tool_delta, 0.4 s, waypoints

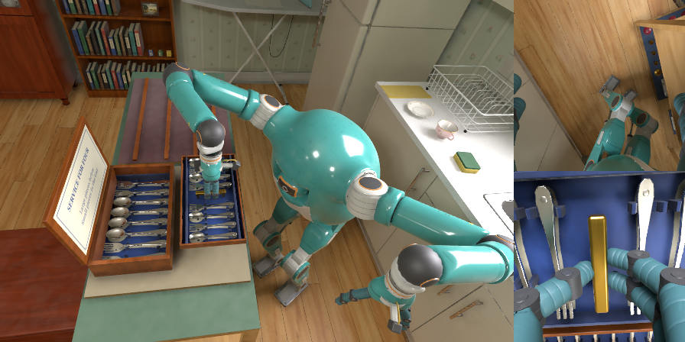R -69 767 617, -1 100 0, 15 0 -99, 8, tips 0 -12 145, 12 13 146, -12 12 147. L 341 729 259, 1 100 1, -96 1 28, 126, tips 0 75 145, 12 -74 147, -12 -74 147. Base. Camera 914, 7 73 68, 100 -10 0

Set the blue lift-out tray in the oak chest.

R345500500502504500492t500526485i500480490m500478489 L500500500 B500500500
